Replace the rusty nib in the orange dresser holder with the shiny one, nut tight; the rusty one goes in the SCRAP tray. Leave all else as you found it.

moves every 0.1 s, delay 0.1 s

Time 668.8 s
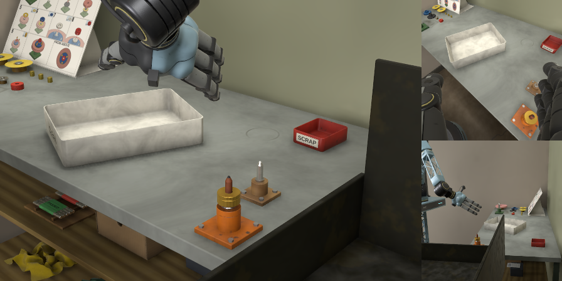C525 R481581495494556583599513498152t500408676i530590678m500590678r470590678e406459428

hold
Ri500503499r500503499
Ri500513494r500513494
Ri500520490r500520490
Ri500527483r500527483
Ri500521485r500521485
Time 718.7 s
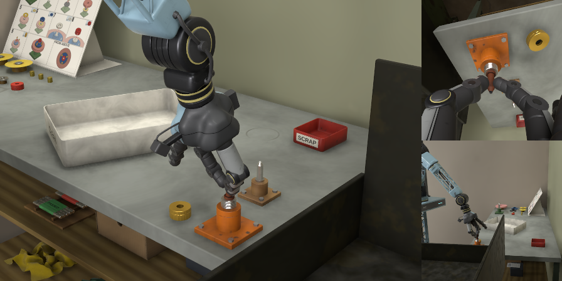C525 R507629489525594523443495582005t500484675i530614666m500512678r470614666e430482420

Rt500507498i500492505r500492505
R500498500t500507497i500495503m500488495r500492505
R500490500m500487495r500492505
R501481500t500508497i500496502r500493504
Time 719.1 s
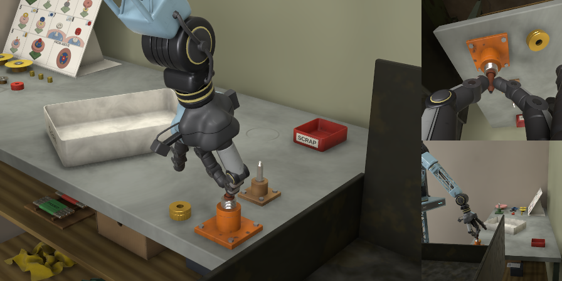C525 R507629489525594523443495582004t500484675i530606671m500512678r470604672e429481419

R502472501t500509497i500495503m500486494r500496502
R504471505t500506498m500491496
R508478514t500506498i500498501m500491496
R512487523t500498501i500523483m500503502r500526482
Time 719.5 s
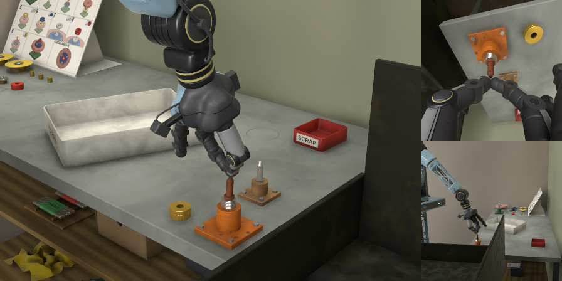C525 R508619490526594523443495582000t500487674i530602674m500506676r470599675e426477418

R510496519t500501502m500500502
R505499509t500502501
Rt500504500
Rt500503499i500501499m500495498
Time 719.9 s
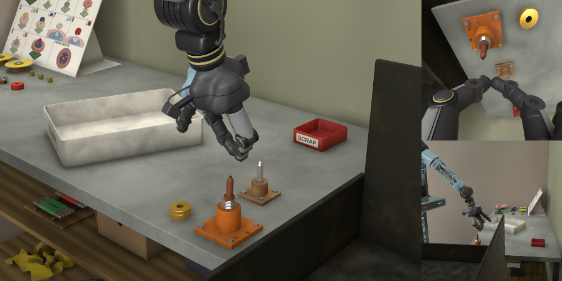C525 R511617496525594523443495582000t500487676i530624658m500508679r470624658e427479420

Rt500503499i500495504m500494498r500498502
Ri500494505m500495498r500497503
R499499497t500498499i500497502m500501499r500498502
R498500495t500491500i500503498m500510500r500501499
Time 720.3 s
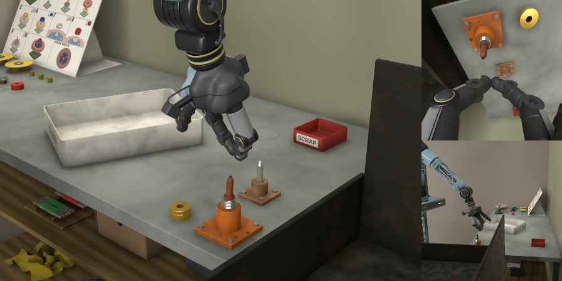C525 R511617496525594523443495582000t500488676i530620661m500507678r470622659e427479420

R496501492t500488500i500505496m500515500r500503497
R495502490i500504497r500502498
R494504489r500503497
R494507489t500497500i500502498
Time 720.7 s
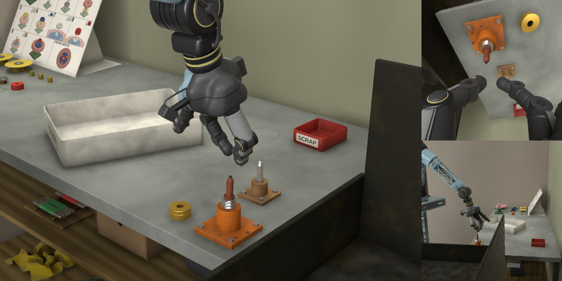C525 R510617492526594523443495582021t500477676i530623658m500521678r470622659e426478418

R495512491i500501499
R498515494
R499519498i500502498
R499520500
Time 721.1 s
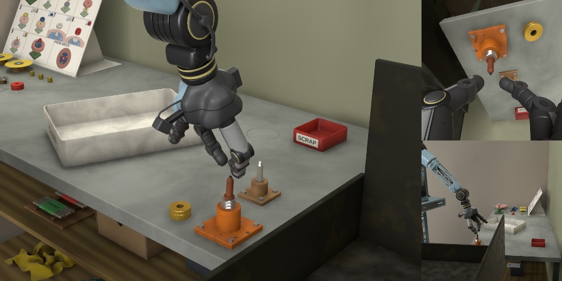C525 R508622489525594523443495582024t500475676i530623658m500523678r470622659e427479418

R499519500
R499515500
hold
R500502500
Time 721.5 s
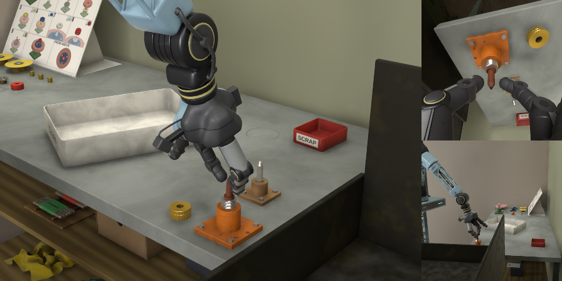C525 R508629489525594523443495582024t500475676i530623659m500523678r470622659e430482420

hold
hold
Rt500503500i500502498m500497500r500503498
R501501501t500505500m500494500
R501502501t500505500
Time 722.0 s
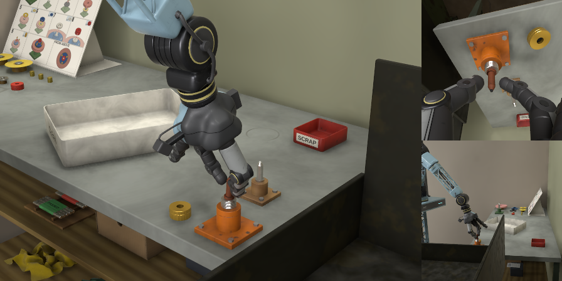C525 R508629489525594523443495582022t500476676i530623659m500521678r470623658e430482420

Rt500505500i500502498m500494500
Rt500505500m500494500
Rt500505500m500494500
Rt500502500m500499500
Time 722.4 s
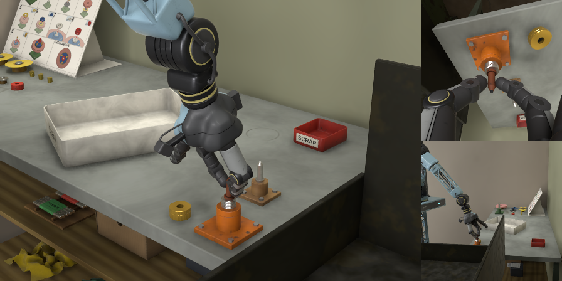C525 R508630489525594523443495582010t500482676i530622660m500515679r470624657e430482420

R500501500t500505498i500502498m500491496r500498502
Rt500511495i500498502m500482491r500493506
Rt500515493i500494505m500476488r500493506
Ri500492506r500492506
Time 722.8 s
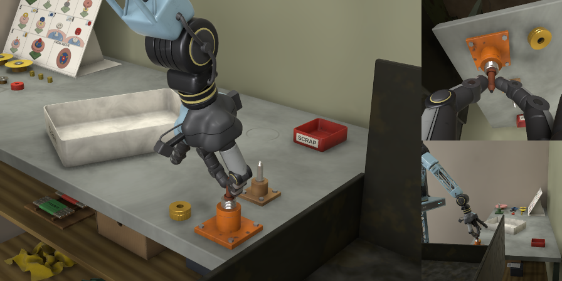C525 R508630489525594523443495582007t500483676i530620661m500513678r470621660e431483420

Ri500492506r500492506
Ri500494505m500476489r500492506
R500494500i500493505r500492505
R500485500i500496503r500492505
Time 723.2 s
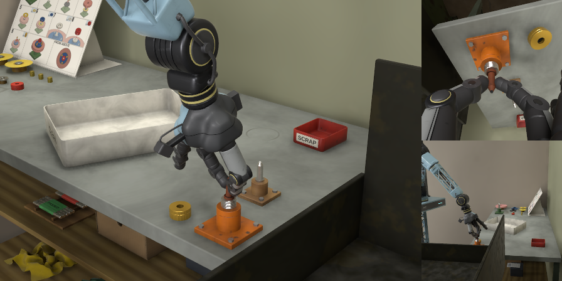C525 R508630489525594523443495582006t500484675i530611668m500513678r470611668e430482420

R500476501r500492505
R501469502r500492505
R505470508r500493504
R510479518
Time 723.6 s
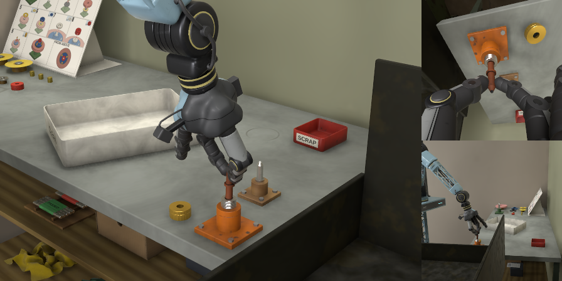C525 R509621490526594523443495582006t500484675i530608671m500513678r470601674e426478418

R517492531501500499500
R523501542502500498500
R527504548503501496500
R528504550503501495500r500498500
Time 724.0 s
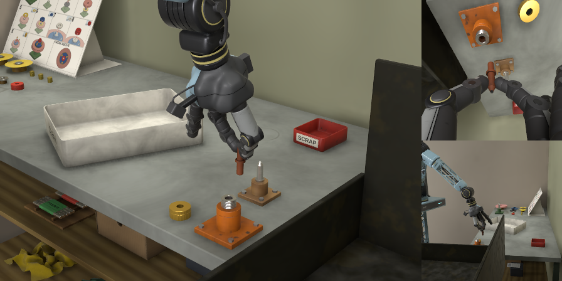C525 R516617503527593525443495582006t500484675i530608671m500513678r470598675e431483427

R527503551503501494500
R527504550503500494500r500498501
R528504550504500494500
R528504550504501494500
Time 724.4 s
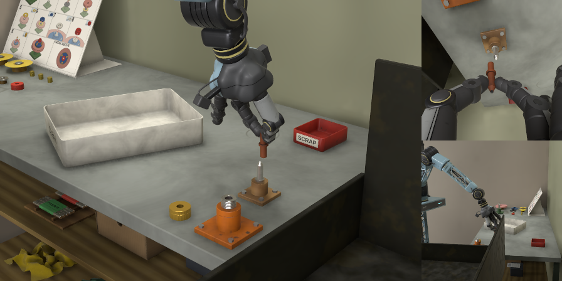C525 R527619524533590528443495582006t500484675i530608671m500513678r470596676e437491441

R528504551504501494500
R528504551503501494500
R528504550504501494500
R528504550504501494500
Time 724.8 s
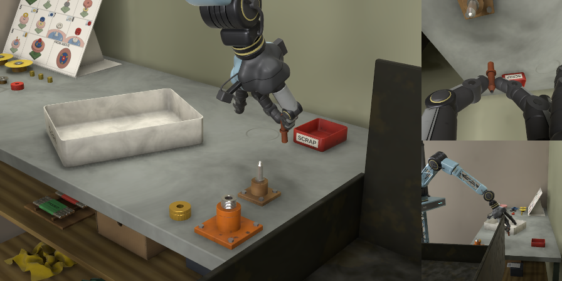C525 R539620545539586532444495582006t500484675i530608671m500513678r470596676e442501456

R527504551504500494500e508532535
R528504551504500493500e508535536
R528504550504501493500e506537536
R528504550504501494500e504541538
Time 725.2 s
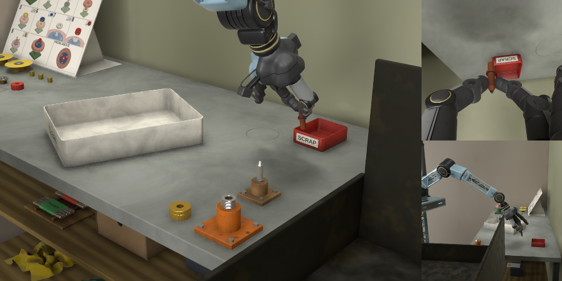C525 R550622565546581536444495582006t500484675i530608671m500513678r470596676e445516470

R527506549503501494500e503546538
R527510547503501494500e500551537
R521515537503500495500e500548532
R513518523502500497500e499538522
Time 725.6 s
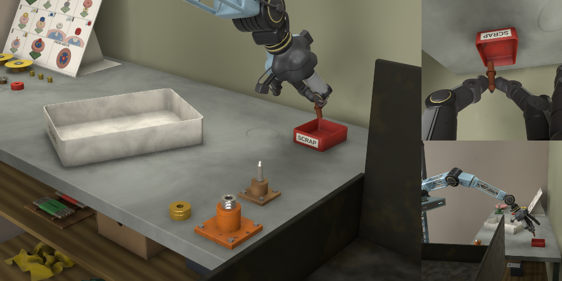C525 R561625585551577539444495583006t500484675i530608670m500513678r470596676e446536485

R507515510
hold
hold
hold
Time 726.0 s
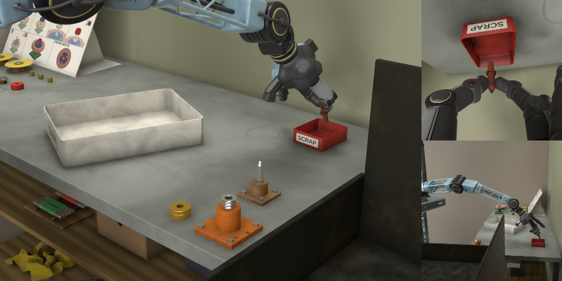C525 R563630589552575540444495583006t500484675i530608670m500513678r470596676e446542488

R500500499
hold
hold
R500508500501500499500
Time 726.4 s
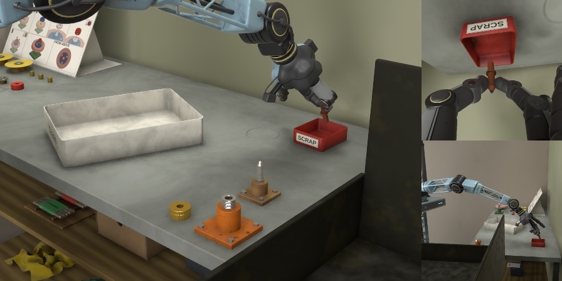C525 R563630589552575540444495583006t500484675i530608670m500513678r470596676e446542488

R500517500502500497500
R499524501502500497500
R499522501502500497500
R499518500502500497500
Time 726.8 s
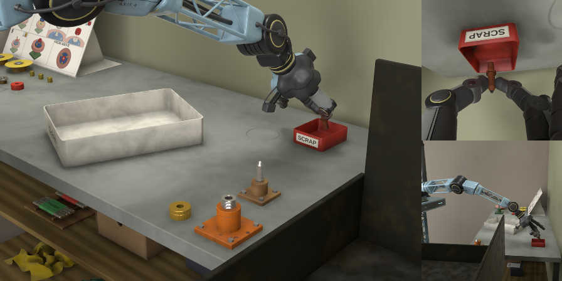C525 R563637590555573542444495583006t500484675i530608670m500513678r470596676e446545489

R500513500
R500506500
hold
hold
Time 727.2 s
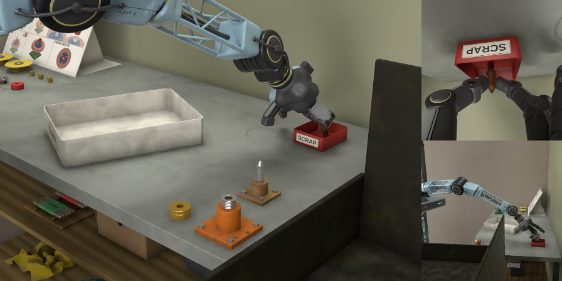C525 R563641590556571543444495583006t500484675i530608670m500513678r470596676e445546489

hold
R500500500500501500500t500507497m500488495
Rt500499500m500499500
R500500500500502500500m500501500
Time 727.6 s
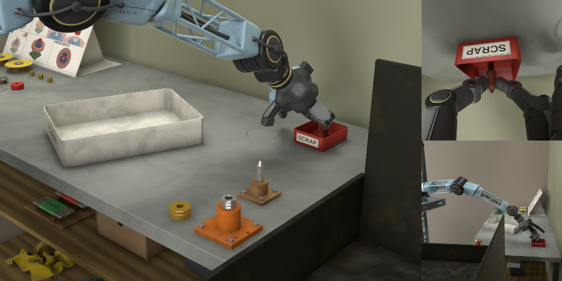C525 R563641590557571542444495583007t500483675i530608670m500514678r470596676e445546490

R500500500500502500500
R500500501500502500500t500499500m500500499
R500499500m500500499
R500492499t500495500i500501499m500505500r500502499
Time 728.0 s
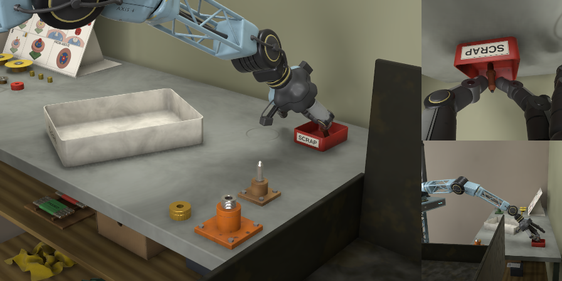C525 R563641590558571541447495584011t500482676i530608670m500516678r470596676e444545491

R499483498499501500500t500491500i500508494m500509500r500515492
R497474494499501501500t500493500i500511492m500507500r500517490
R493470489498501503500t500497500i500510492r500516490
R487476476498501505500i500506495r500514490
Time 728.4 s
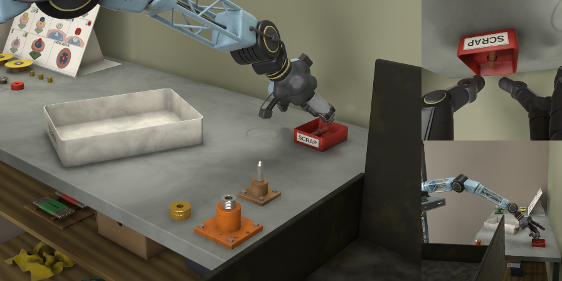C525 R562634588558571540448495585025t500475676i530614666m500523678r470610669e444536490

R480484467498502506500i500508494r500512491
R475493459497502506500i500508493r500508493
R473497456496502506500i500507494
R472499454496502507500m500499500r500503497
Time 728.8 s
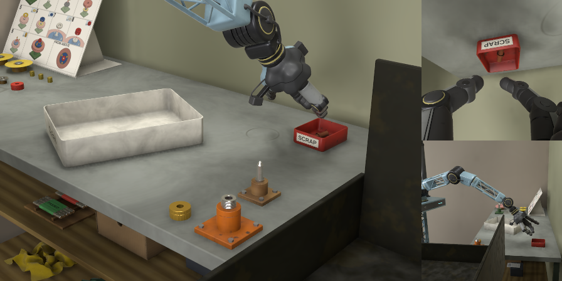C525 R554628574554576536450494586026t500475676i530622659m500524678r470622660e442518481

R472499453496502507500r500505496
R472499453497502507500
R472500454497502507500r500503497
R472500454496502508500
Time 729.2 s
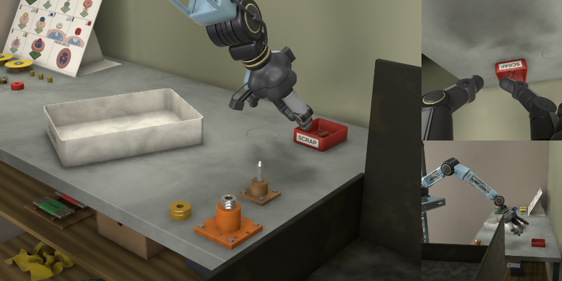C525 R543628555548582531453494588025t500475676i530624657m500523678r470625657e439503471

R472499454496502508500
R472499454496503507500
R472500454496503506500
R474502458497502505500
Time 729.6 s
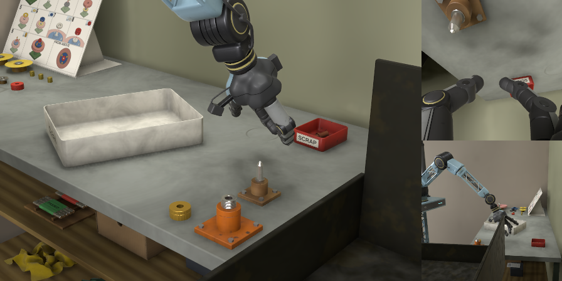C525 R532628536542587525457495590025t500475676i530624657m500523678r470625657e435492461

R478506462498501504500
R484513472
R490520483499500502500
R495523494
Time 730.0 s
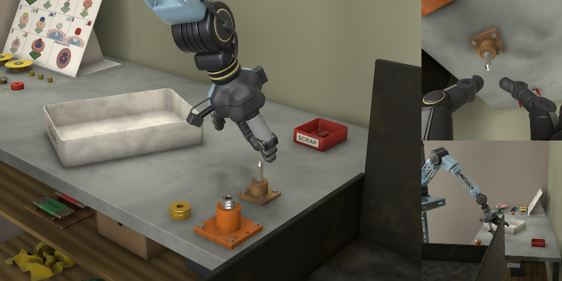C525 R524631523539589523458495591025t500475676i530624657m500523678r470625657e434489456

R499520498
R500511499
R499504500
hold
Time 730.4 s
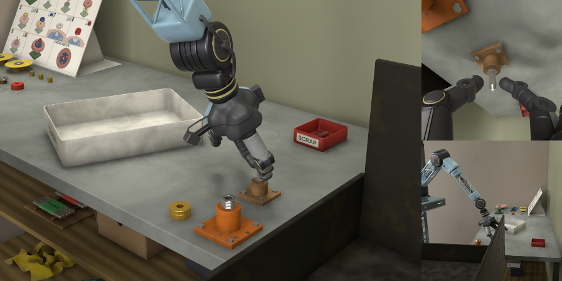C525 R523638522538590523458495591025t500475676i530624657m500523678r470625657e435491457

hold
hold
R501502501t500503500m500497500
R501503502t500505500m500495500
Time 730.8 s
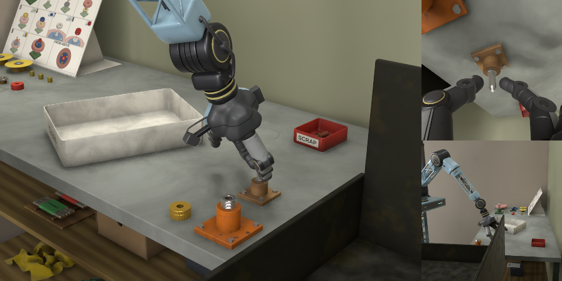C525 R523638522538590522458495591024t500475676i530624657m500522678r470625657e435492458

R500503502m500495500
R500501501t500505500m500495500
Rt500504500m500495500
R500501500t500504500m500495500
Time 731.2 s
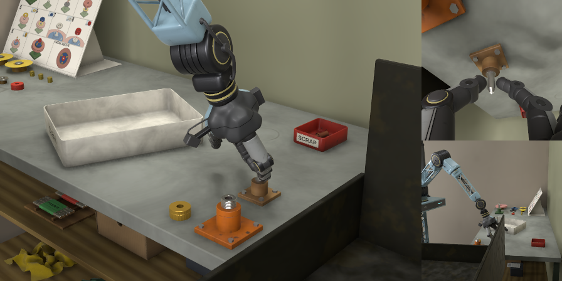C525 R523639522538590522458495591012t500481676i530624657m500516678r470625657e436492458

Rt500504500m500495500
Rt500502499m500496498r500499501
Rt500507497i500495504m500488494r500494505
Rt500513494i500493506m500480490r500493506
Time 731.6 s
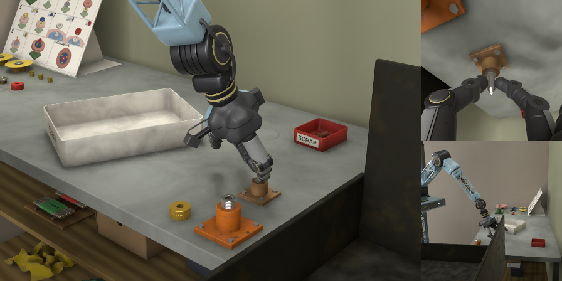C525 R523639522538590522458495591008t500482676i530624658m500514678r470623658e436492458

Rt500514494i500492506m500478490r500492506
Rt500514494i500492506r500492506
Ri500492506r500492506
R500495500i500492505r500492505
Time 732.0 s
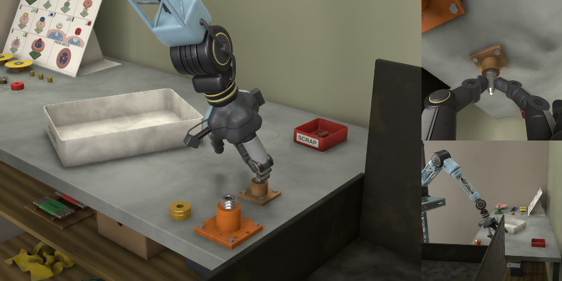C525 R523639522538590522458495591006t500483675i530613666m500513677r470613666e436492458

R500486500i500492505r500492505
R500477500i500492505r500492505
R500471499i500492505r500492505e494486485
R498468495i500492505r500492505e492483481
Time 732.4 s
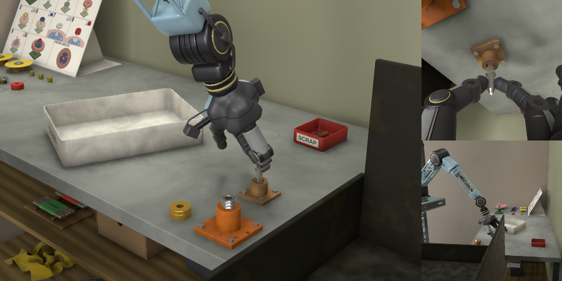C525 R523632522538590522458495591006t500483675i530604672m500513677r470603672e434488455

R495464489i500492504r500493504e488479479
R490469478500501500500e484476477
R484479468
R480490459
